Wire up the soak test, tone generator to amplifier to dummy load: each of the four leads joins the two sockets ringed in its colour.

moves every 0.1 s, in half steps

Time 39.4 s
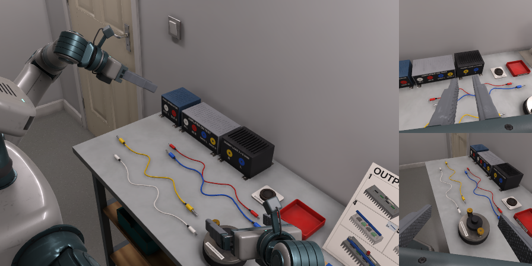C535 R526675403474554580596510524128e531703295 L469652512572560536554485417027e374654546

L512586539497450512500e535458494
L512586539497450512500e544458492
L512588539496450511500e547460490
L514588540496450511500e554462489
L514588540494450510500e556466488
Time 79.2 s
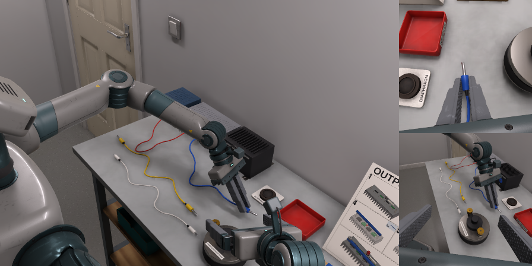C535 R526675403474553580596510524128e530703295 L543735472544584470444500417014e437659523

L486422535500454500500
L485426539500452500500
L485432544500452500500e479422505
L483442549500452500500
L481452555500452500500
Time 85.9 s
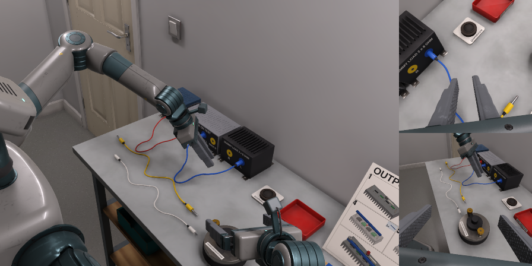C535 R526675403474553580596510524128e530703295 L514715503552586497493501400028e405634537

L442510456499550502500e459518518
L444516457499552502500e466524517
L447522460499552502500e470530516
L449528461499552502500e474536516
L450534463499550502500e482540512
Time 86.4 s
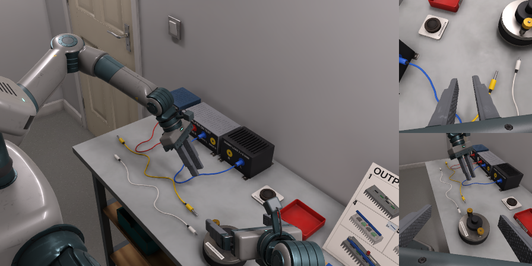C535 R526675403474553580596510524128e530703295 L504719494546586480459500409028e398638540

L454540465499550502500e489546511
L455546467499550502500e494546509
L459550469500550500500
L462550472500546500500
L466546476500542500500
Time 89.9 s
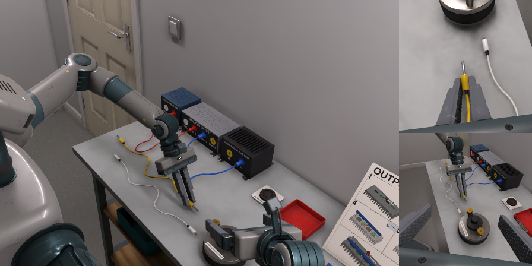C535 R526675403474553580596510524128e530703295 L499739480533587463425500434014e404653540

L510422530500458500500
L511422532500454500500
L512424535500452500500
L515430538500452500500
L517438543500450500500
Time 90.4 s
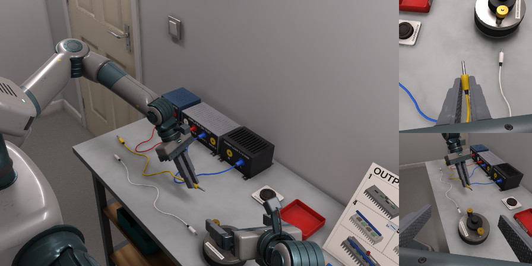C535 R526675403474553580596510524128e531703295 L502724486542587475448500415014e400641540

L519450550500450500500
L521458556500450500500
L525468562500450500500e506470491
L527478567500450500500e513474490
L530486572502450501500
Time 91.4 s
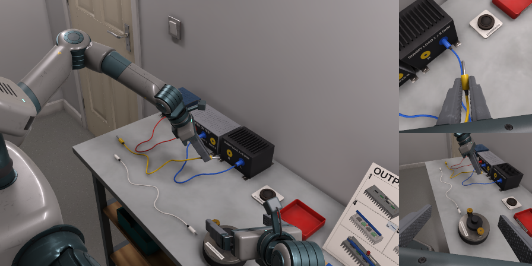C535 R526675403474553580596510524128e530703295 L513717512548587507515500401014e404633537

L524542559500450500500e548520487
L523550556502450501500e551524486
L523556552502450501500e556532483
L521558551502452501500e557534481
L525550546501454498500
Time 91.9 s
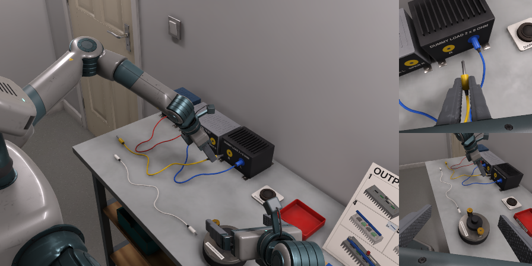C535 R526675403474553580596510524128e530703295 L518727524542588523548500412014e414638535

L529542541501460498500
L530526533501470498500
L526514527500482500500
L517504517
L507500509
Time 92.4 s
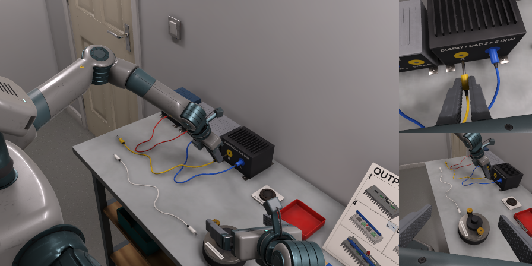C535 R526675403474553580596510524128e530703295 L524733531537588531564500423014e422643531

hold
hold
hold
L503498503501498498500
L508498507
L513498511
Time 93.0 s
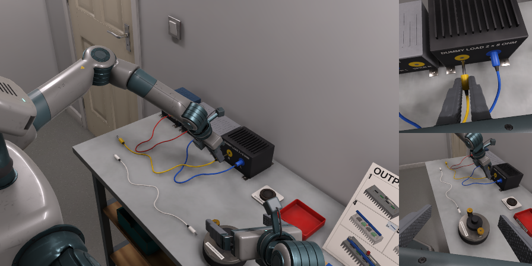C535 R526675403474553580596510524128e530703295 L525733531537587531565500424014e423643531

L516498515
L521496519
L525496523
L532496528
L533496530
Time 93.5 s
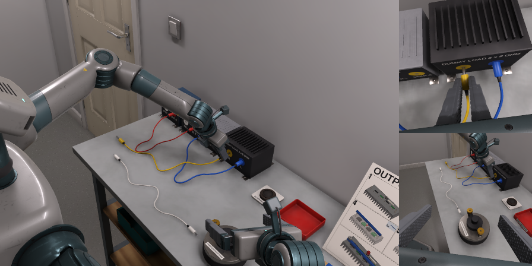C535 R526675403474553580596510524128e530703295 L529733535537588531565500424014e426645530

L532496528
L530496527
hold
L517496517504500495500
L510496513e503496497
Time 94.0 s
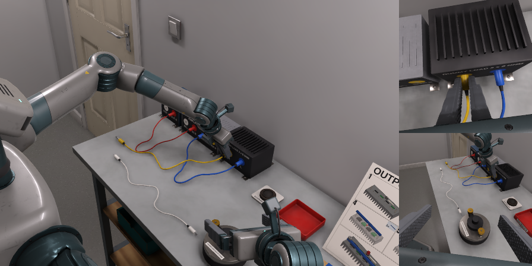C535 R525675403474553580596510524128e530703295 L532733537535589530565500424014e429647528

L504496506
L499496502
L494498498
L493498495
hold
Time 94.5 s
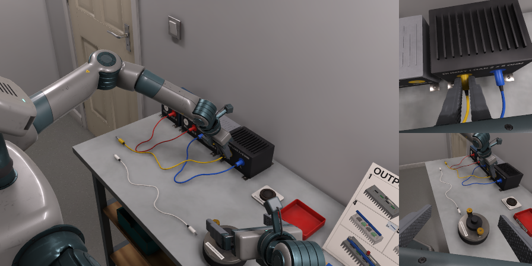C535 R526675403474553580596510524128e531703295 L532734537536588532565500424014e428645529

hold
hold
L496496499
L498496499500500500514
hold
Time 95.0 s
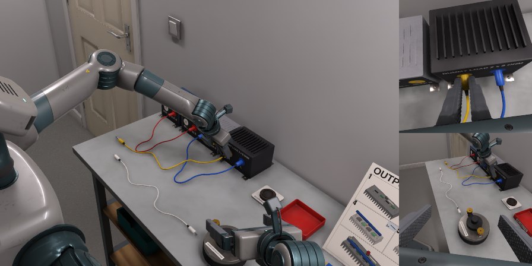C535 R526675403474553580596510524128e530703295 L532733537537587532565500424026e427645529

hold
L497498501
L497498501
L493490497
L486476492
L470454488501496498500
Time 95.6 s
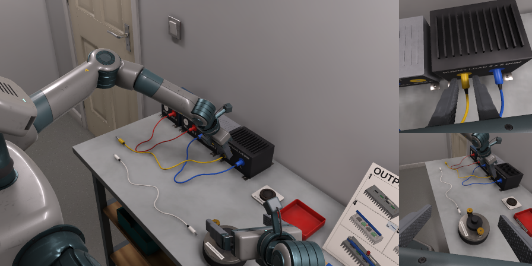C535 R526675403474553580596510524128e530703295 L531732536537587532565500424028e427644529

L451436487501490498500
L429430496500478500500
L410434510500466500500e454446514
L399444521500456500500e452450513
L394454529500450500500e452456513
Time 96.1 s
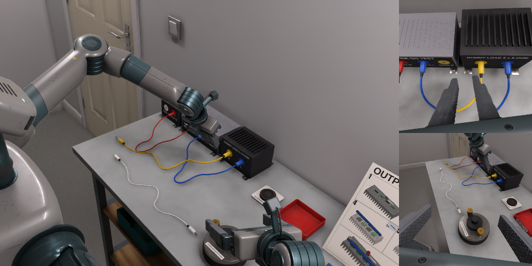C535 R526675403474553580596510524128e530703295 L516719537531587539578500438028e418635532

L391464532500450500500e452464513
L390474534499448502500
L388484533499450502500
L388490533499450502500
L385496534500450500500
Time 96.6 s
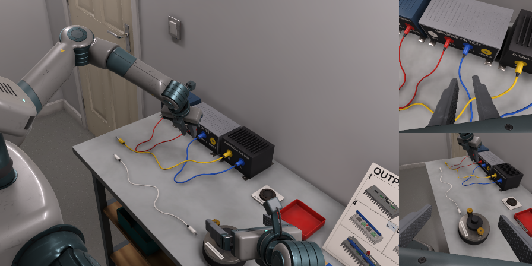C535 R526675403474553580596510524128e530703295 L495715543516587547595500468028e407629535

L385498534500448500500
L385500534502448501500e454494514
L385502534501448503500e454498514
L389508531501450503500e456500513
L391514532499450502500e456508515
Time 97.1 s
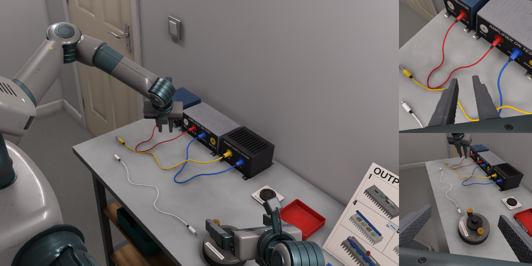C535 R526675403474553580596510524128e530703295 L472716550499587550600500503028e397628538

L393520531500450500500e456512515
L393526531500450500500e456516515
L395532532502450501500
L398538529502450501500
L401544528501450503500
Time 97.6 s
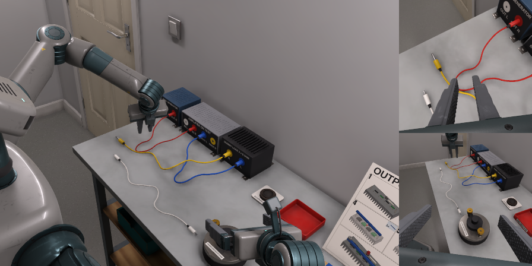C535 R526675403474553580596510524128e530703295 L452722556482587547593499537028e387631541

L404550527499450502500e461546517
L411552525499454502500e459556518
L422550523500458500500e464556516
L440540517500468500500
L459530512500478500500
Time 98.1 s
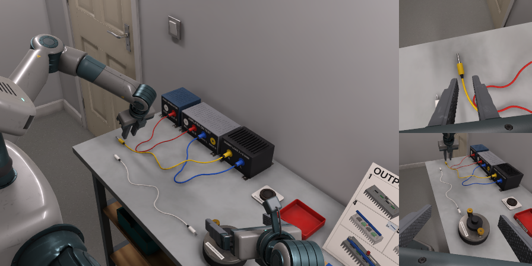C535 R526675403474554580596510524128e530703295 L436732561469587539578500562028e379641544

L476516506502488501500
hold
hold
L498498499
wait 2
L494502504
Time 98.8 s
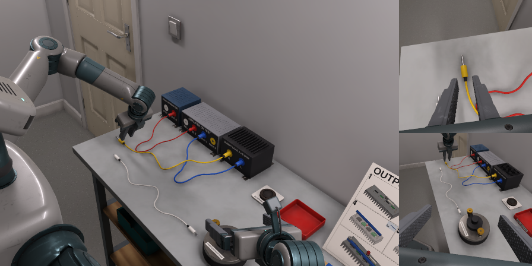C535 R526675403474553580596510524128e530703295 L434733561467586539576500565028e378642545

L490510509
L480524518498498499500
L473536526
L469544529
L473546526500498500500
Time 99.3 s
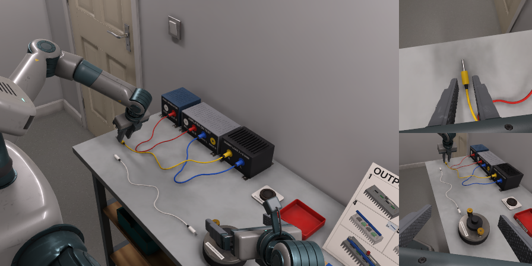C535 R526675403474553580596510524128e530703295 L430739565467587537575501566028e375645545

L480540518e490540505
L487530510e492534503
L492518503e490526503
L495508502501500498500
hold
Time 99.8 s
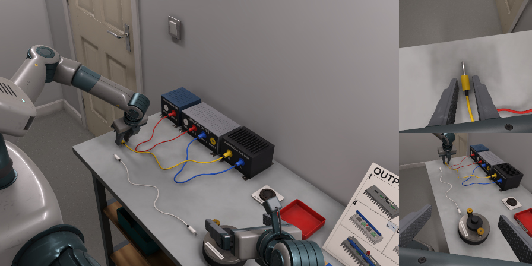C535 R526675403474553580596510524128e531703295 L428744567467587537575500566028e373651546

hold
hold
L501498498500500500473
hold
hold
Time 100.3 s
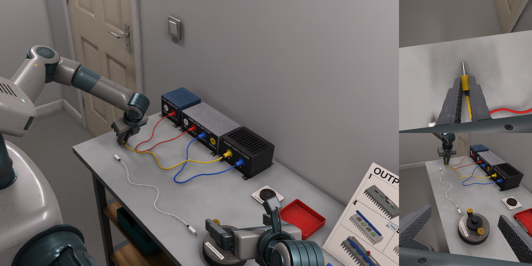C535 R526675403474553580596510524128e531703295 L429744567467587537575500566013e373651546

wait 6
L499498497
hold
hold
L498488499
L501474498500502500500
L510448497500510500500
L520426493500520500500
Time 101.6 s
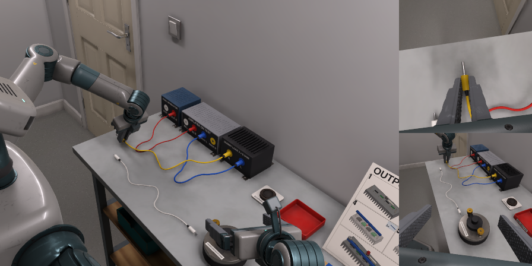C535 R526675403474554580596510524128e531703295 L429740567468587538577500564013e372650546

L535406488500532500500
L545394483500540500500
L552390482500546500500e501444492
L557394481500548500500e504444491
L562402479500550500500e508448490
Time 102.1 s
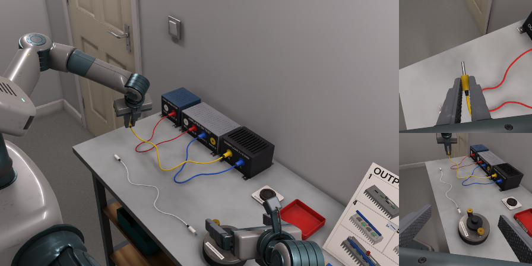C535 R526675403474553580596510524128e530703295 L439720564480587546592500540013e371640544

L570414476500550500500e514456491
L579428473500550500500e527464491
L588442472500550500500e538470491
L596460469500550500500e549476491
L606472466500550500500
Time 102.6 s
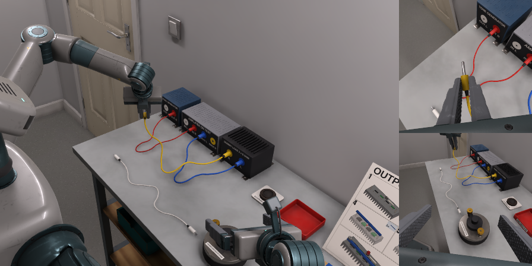C535 R526675403474554580596510524128e530703295 L456707559497587550600501506013e376632543

L611486464501550498500
L616494462501550498500
L613506463499550497500
L611516464499550497500e561508492
L603534467498550499500
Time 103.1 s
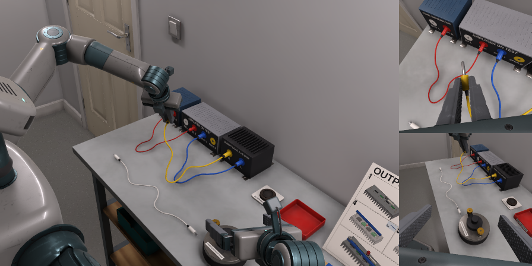C535 R526675403474554580596510524128e530703295 L479708552514587548596501472013e388632541

L596546469501550498500
L589564471501550498500
L582576472501550498500
L577588472499550497500
L573592477499550497500e539554498
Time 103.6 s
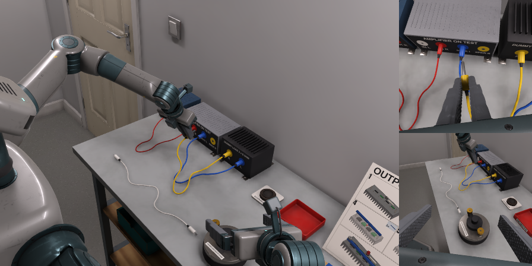C535 R526675403474553580596510524128e530703295 L498722547529587540581501441013e398639541

L570584491499546497500e537554498
L564568508501540498500e529542496
L548544519501528498500
L535524520501518498500
L519508516
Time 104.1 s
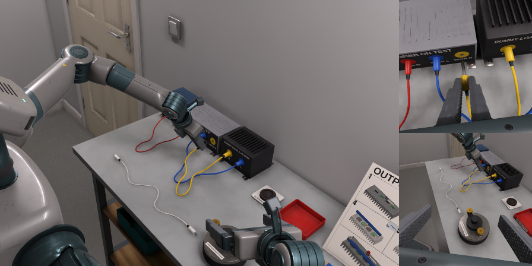C535 R526675403474553580596510524128e530703295 L509733548538587533565500424013e403647540

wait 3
L498498499
hold
L499498502
L504498506
L509498510
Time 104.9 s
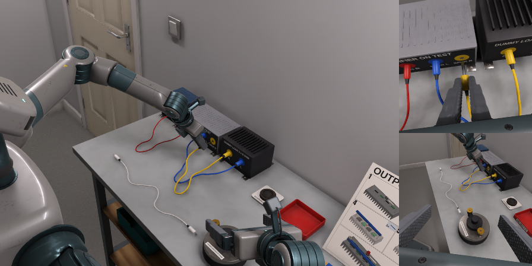C535 R526675403474553580596510524128e530703295 L510733549538587532565500424013e404648540

L512498513
L517498517
L524496522
L528496526
L532496528500500500500
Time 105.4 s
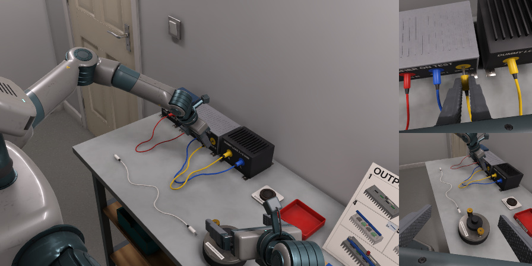C535 R526675403474553580596510524128e530703295 L514733553538587532565500424013e407649539

L531496530
L530496527
L527496525
hold
L514496514
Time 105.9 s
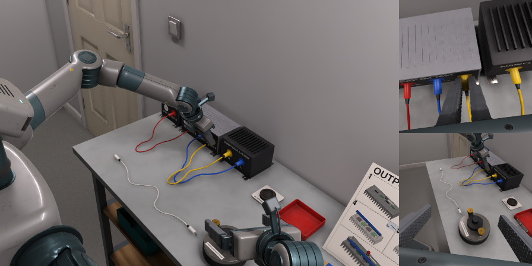C535 R526675403474553580596510525128e531703295 L517733555536588531565500424013e411650537

L507496509
L503498503
L496498499
L493498495
hold
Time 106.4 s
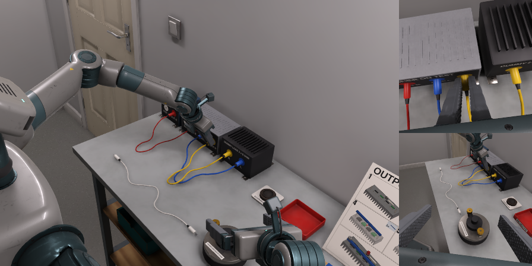C535 R526675403474553580596510524128e531703295 L517733555537587532565500424013e410650538

hold
hold
hold
hold
L499498497
L498498499500500500514
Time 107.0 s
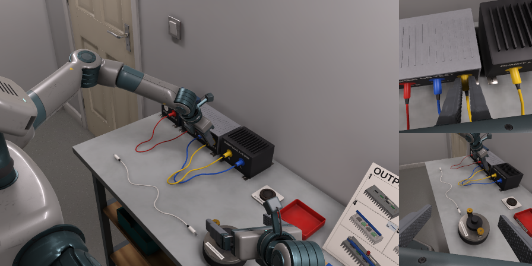C535 R526675403474553580596510524128e530703295 L517733555538587532565500424013e410650538

hold
L498498499
hold
L497496501
L493488497e498490499
L487476490500502500500e493484502
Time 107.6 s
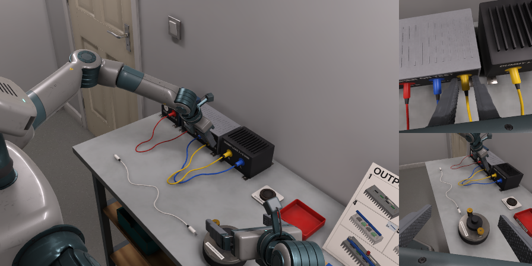C535 R526675403474553580596510524128e530703295 L517733555537587532565500424027e410650538

L477454476500504500500e479470505
L470438460500510500500e467458507
L468430438500522500500
L468434418500534500500
L473444405498544499500
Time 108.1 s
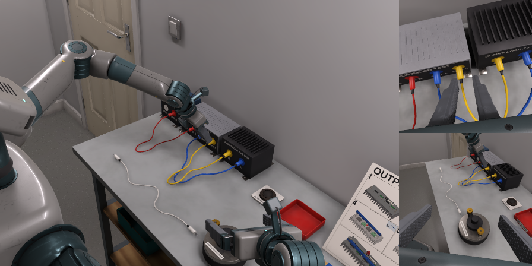C535 R526675403474553580596510524128e530703295 L512722546541587529557500418027e403642540

L474454402498548499500
L477464399498550499500
L476472396500550500500
L477482394500550500500e484492502
L476490392499550502500e488494502
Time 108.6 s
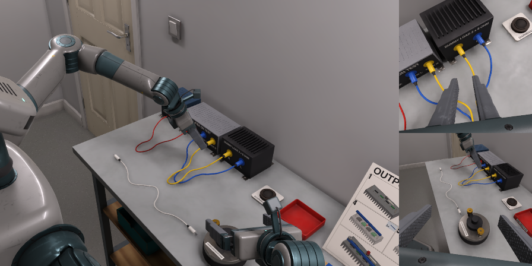C535 R526675403474553580596510524128e530703295 L508715526548587514526501404027e396638541

L476494392497550501500e491492501
L476498392497550501500
L476500392498550499500
L476504392500550500500
L477508394500552500500
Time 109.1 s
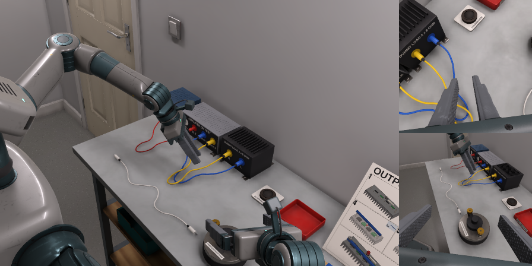C535 R526675403474553580596510524128e530703295 L504715505550587496492500400027e395638541

L476514396500550500500
L477520399498550499500
L477526399498550499500e527518496
L478532403498550499500
L477538405500550500500
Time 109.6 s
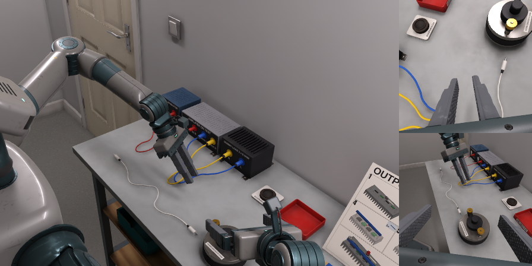C535 R526675403474553580596510524128e530703295 L500719484545587480458500409027e399641541

L479546406500550500500
L479550410499550502500
L481552417500546500500
L483548429498540499500
L485540445498532499500
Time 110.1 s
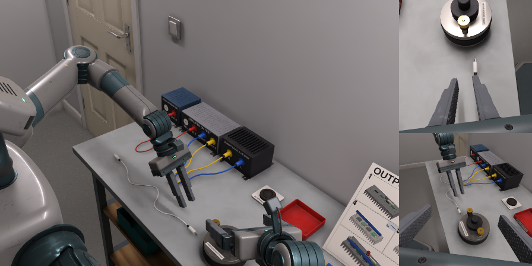C535 R526675403474553580596510524128e530703295 L497729467536587466431500427027e407648539

L489528463498522499500
L493516480500512500500e515508495
hold
L497500497
hold
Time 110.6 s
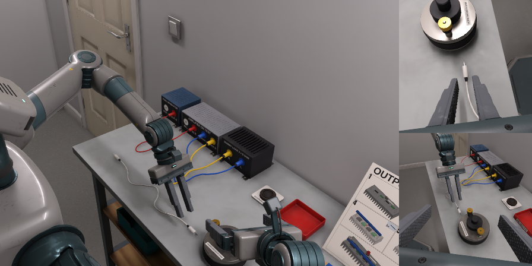C535 R526675403474553580596510524128e531703295 L496733462532587463424500435027e410650538

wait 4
L497498501
hold
hold
L499504497
L504512491
L512526481500502500500
L522536472
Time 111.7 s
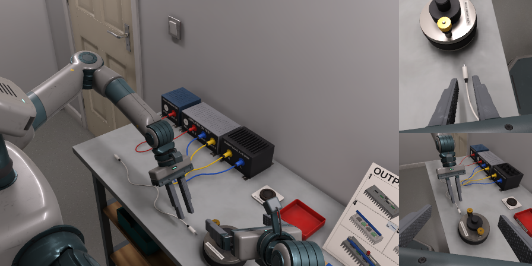C535 R526675403474553580596510524128e531703295 L497735461532587463424500435027e412651537

L522544470
L521546474500502500500
L512540481
L506530490
hold
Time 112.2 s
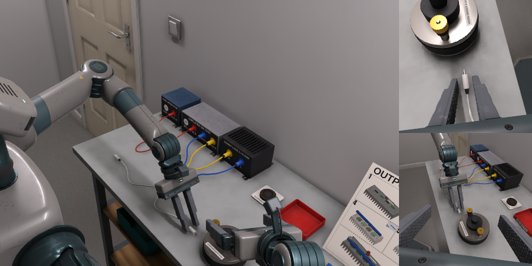C535 R526675403474553580596510524128e531703295 L501744456531587462423500436027e419657535

L499506497
hold
hold
hold
L497498501500500500473
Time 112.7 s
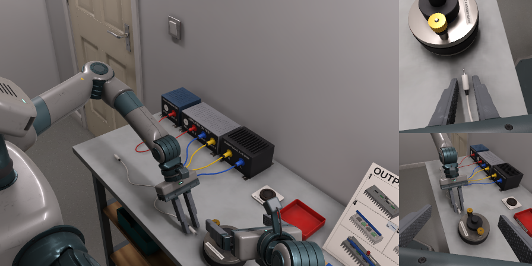C535 R526675403474553580596510524128e531703295 L501745456532587462423500436025e419658534

hold
hold
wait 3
L496488499
L497472503e497478501
L494446515498492499500
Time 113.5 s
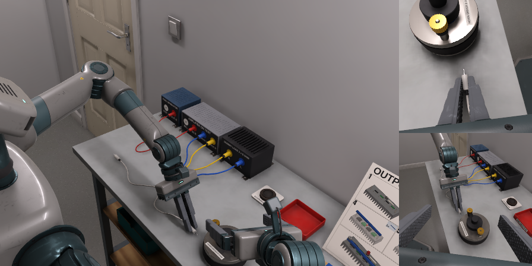C535 R526675403474553580596510524128e531703295 L501743456532587462423500436011e419657534

L492422531500484500500
L488400551500474500500
L487384566500468500500
L486376574500464500500e428422519
L484376580500462500500e428420513
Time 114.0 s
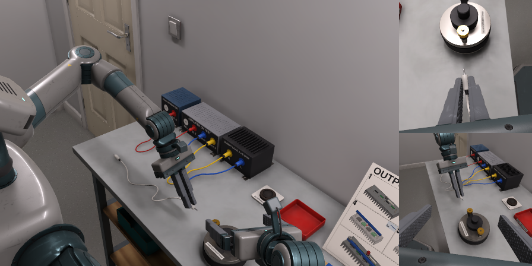C535 R526675403474553580596510524128e530703295 L499724466538587468435500424011e409645538

L483380586500460500500e422424512
L482388596500458500500
L479400608500456500500
L477414620500454500500
L475432630500454500500
